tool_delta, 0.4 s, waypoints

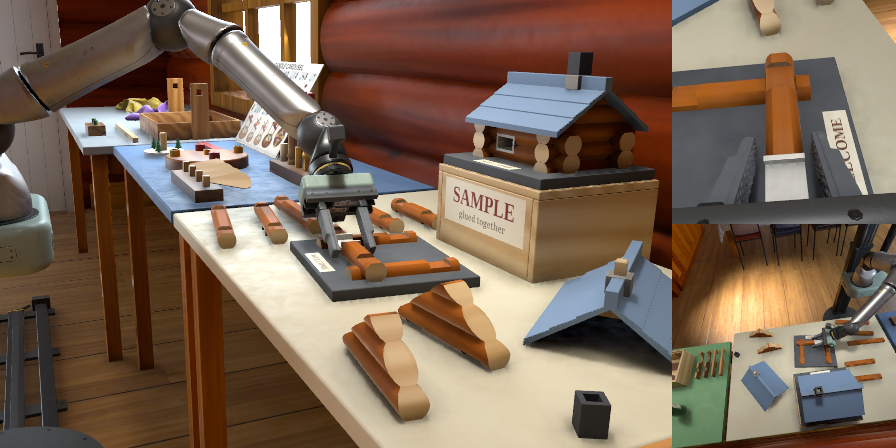R 25 282 959, 22 63 -75, -96 0 -29, 44. Base. Camera 317, 0 25 97, 100 -1 0

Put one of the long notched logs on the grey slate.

R507500494500500500501 B500500500
